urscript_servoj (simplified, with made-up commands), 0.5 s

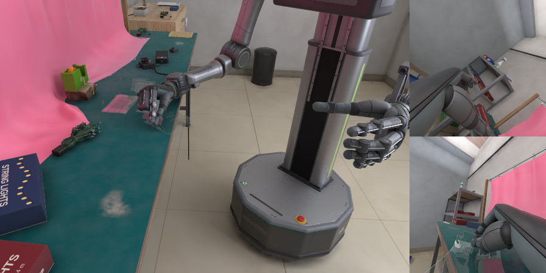R joints 6 7 80 107 -26 -75, 680 -182 787, 61 59 -53, 68 -5 73, 0, tips 18 46 149, 19 64 150, 7 53 77, -12 50 68, -26 49 62. L joints -3 22 112 4 -13 104, 637 343 989, 76 -64 2, -64 -76 -11, 114, tips 18 13 147, 25 -124 148, 5 -124 149, -15 -125 145, -33 -123 122. Torso joints 764. Camera 1132 518 1232, -59 -61 -52, -73 68 3
right: servoj([0.1120, 0.1258, 1.3996, 1.8740, -0.4522, -1.3107])
right: rq_move(255)
right: set_thumb([0.018, 0.046, 0.149])
right: set_index([0.019, 0.064, 0.150])
right: set_middle([0.007, 0.053, 0.077])
right: set_ring([-0.012, 0.050, 0.068])
right: set_little([-0.026, 0.049, 0.062])
left: servoj([-0.0519, 0.3822, 1.9550, 0.0647, -0.2312, 1.8212])
left: rq_move(0)
left: set_thumb([0.018, 0.013, 0.147])
left: set_index([0.025, -0.124, 0.148])
left: set_middle([0.005, -0.124, 0.149])
left: set_ring([-0.015, -0.125, 0.145])
left: set_little([-0.033, -0.123, 0.122])
set_torso([0.764])

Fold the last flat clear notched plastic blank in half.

right: servoj([0.1067, 0.1323, 1.5712, 1.1064, -0.5306, -0.5968])
right: rq_move(108)
right: set_thumb([0.018, -0.006, 0.148])
right: set_index([0.018, 0.113, 0.150])
right: set_middle([0.007, 0.051, 0.088])
right: set_ring([-0.012, 0.049, 0.075])
right: set_little([-0.025, 0.047, 0.069])
left: servoj([-0.0507, 0.3816, 1.9541, 0.0665, -0.2318, 1.8188])
